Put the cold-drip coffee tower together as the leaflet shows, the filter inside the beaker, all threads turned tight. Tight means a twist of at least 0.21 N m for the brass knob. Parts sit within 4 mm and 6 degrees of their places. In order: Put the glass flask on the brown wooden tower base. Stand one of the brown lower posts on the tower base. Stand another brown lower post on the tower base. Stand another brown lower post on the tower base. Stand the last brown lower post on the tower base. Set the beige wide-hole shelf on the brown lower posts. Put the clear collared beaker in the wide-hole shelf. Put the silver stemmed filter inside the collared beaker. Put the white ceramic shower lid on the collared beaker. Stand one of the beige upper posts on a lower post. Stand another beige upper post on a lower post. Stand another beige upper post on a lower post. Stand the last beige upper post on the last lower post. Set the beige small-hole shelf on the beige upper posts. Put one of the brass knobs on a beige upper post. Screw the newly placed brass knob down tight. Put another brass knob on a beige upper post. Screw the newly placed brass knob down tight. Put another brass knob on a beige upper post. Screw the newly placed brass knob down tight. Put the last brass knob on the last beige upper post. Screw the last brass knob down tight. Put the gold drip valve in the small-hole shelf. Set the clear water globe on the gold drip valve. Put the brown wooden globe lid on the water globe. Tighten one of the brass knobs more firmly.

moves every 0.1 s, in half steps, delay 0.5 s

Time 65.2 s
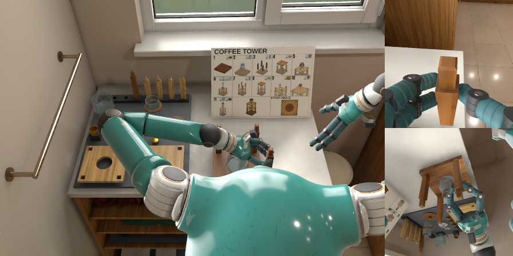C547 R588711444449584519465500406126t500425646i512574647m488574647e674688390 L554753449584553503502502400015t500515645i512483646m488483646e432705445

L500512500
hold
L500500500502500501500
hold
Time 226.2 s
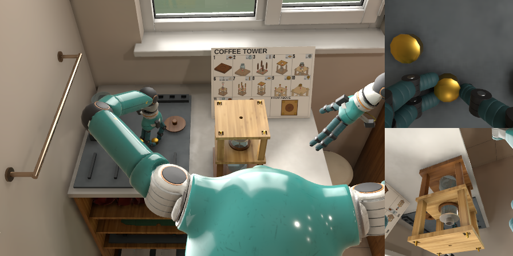C547 R588711444449584519465500406126t500425646i512574647m488574647e674688390 L450787500500600500572500570019t500519645i512481647m488483646e425692440

L528424496497448501500i500509497
L547414495497436501500t500489496i500510497m500508498
L561412492497432501500t500488495i500511496m500509497e516450505
L570412492499430502500t500487495
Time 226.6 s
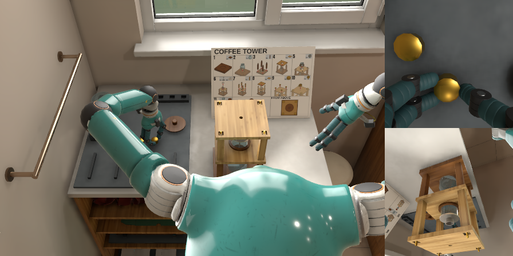C547 R588711444449584519465500406126t500425646i512574647m488574647e674688390 L450784500500600500570500571019t500518645i512481647m488483646e424692440

L571414490499432502500
L572414489498432499500
L567414488498432499500
L565412487497432501500
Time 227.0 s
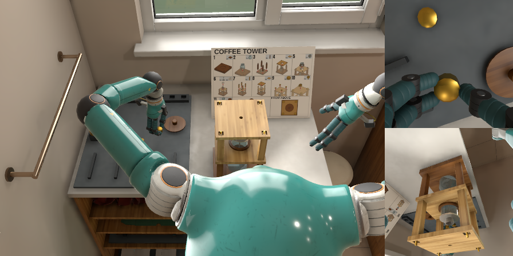C547 R588711444449584519465500406126t500425646i512574647m488574647e674688390 L458767499500600500538500592019t500518645i512481647m488483646e424683438

L566410486499430502500
L567410484499430502500e537448503
L567414481500430500500
L569418481500430500500
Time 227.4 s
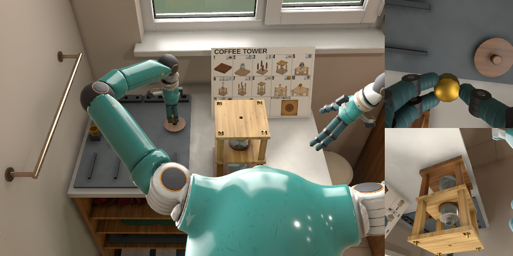C547 R588711444449584519465500406126t500425646i512574647m488574647e674688390 L473748498500600500488501599019t500518645i512482646m488483646e429673440

L576424477498432499500
L582434474498432499500
L581446473499436502500
L568464475499448502500
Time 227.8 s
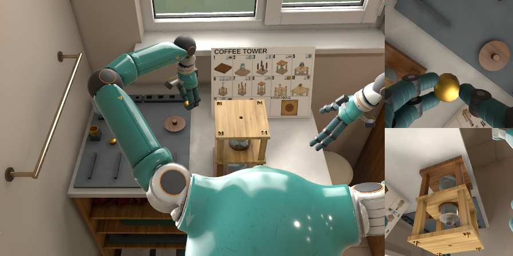C547 R588711444449584519465500406126t500425646i512574647m488574647e674688390 L488729495500600499440500580019t500518645i512482646m488483646e436663441

L549482480500464500500
L525492489501480498500
hold
hold
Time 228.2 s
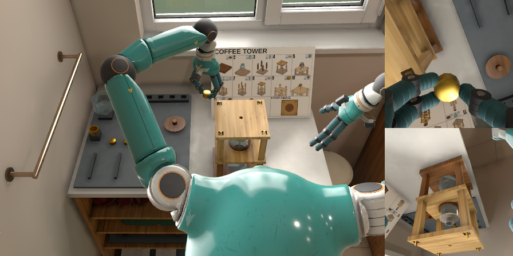C547 R588711444449584519465500406126t500425646i512574647m488574647e674688390 L505713490500600499408501540019t500518645i512482646m488483646e446654442

hold
L499516495
L496530491502500501500
L494532490
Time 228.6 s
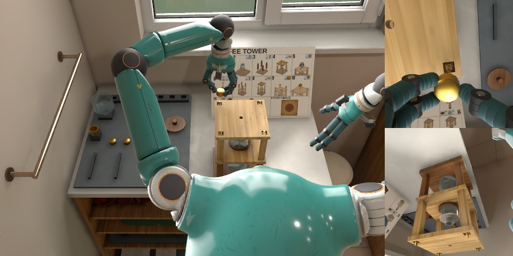C547 R588711444449584519465500406126t500425646i512574647m488574647e674688390 L514709486500600500402500518019t500518645i512482646m488483646e454649443

L497526494
L499522497
L498518499
L500510500
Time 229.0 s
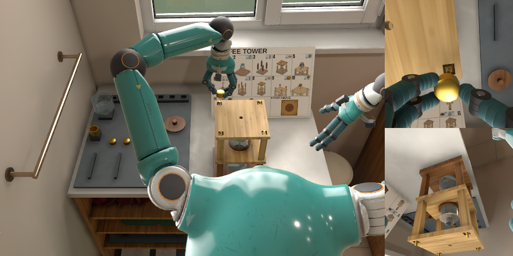C547 R588711444449584519465500406126t500425646i512574647m488574647e674688390 L514711486500600500402500518019t500518645i512482646m488483646e453650443

Le502494497
hold
L500504500500500500500
L498504499500508500500
